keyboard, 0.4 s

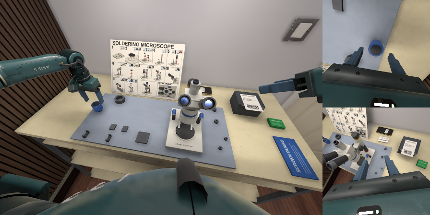R 289 191 259, -25 71 66, 93 0 36, 48. L -336 414 454, 0 100 0, -98 0 19, 72. Base. Head 10 46. Camera 1347, 0 72 70, 100 0 0

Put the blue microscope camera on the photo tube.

L> d1 f10 x10
